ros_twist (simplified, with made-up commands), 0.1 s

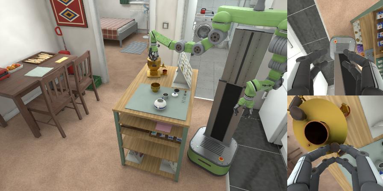R 73 -797 1081, 0 0 -100, 11 99 0, 20, tips 18 -18 147, 18 18 147, -18 7 143, -18 -6 143. L 238 132 936, 0 0 -100, 0 -100 0, 40, tips 18 28 146, 18 -28 146, -18 -28 146, -18 28 146. Base. Camera 1414 152 1794, -63 -51 -58, -62 78 -2

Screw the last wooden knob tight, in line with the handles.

right_twist: {linear: {x: -0.005, y: 0.006, z: -0.001}, angular: {x: 0.01, y: 0.00, z: 0.05}}
right_gripper: {position: 0.019}
right_thumb: {thumb_x: -0.001, thumb_y: -0.041, thumb_z: 0.010}
right_index: {index_x: 0.000, index_y: 0.051, index_z: 0.010}
right_middle: {middle_x: 0.000, middle_y: 0.021, middle_z: 0.001}
right_ring: {ring_x: 0.000, ring_y: -0.021, ring_z: 0.001}
left_twist: {linear: {x: 0.000, y: 0.000, z: 0.000}, angular: {x: 0.00, y: 0.00, z: 0.00}}
left_gripper: {position: 0.040}
left_thumb: {thumb_x: 0.000, thumb_y: 0.000, thumb_z: 0.000}
left_index: {index_x: 0.000, index_y: 0.000, index_z: 0.000}
left_middle: {middle_x: 0.000, middle_y: 0.000, middle_z: 0.000}
left_ring: {ring_x: 0.000, ring_y: 0.000, ring_z: 0.000}
cmd_vel: {linear: {x: 0.000, y: 0.000}, angular: {z: 0.00}}
